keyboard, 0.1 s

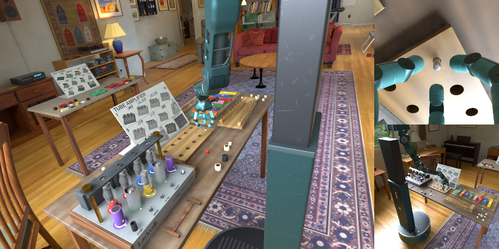R 30 568 1104, 0 100 0, -3 0 -100, 35, tips 0 -25 152, 23 13 152, -23 13 152. Base. Camera 627, -6 45 89, 99 12 0

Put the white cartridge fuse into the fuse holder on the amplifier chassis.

> f5 x8
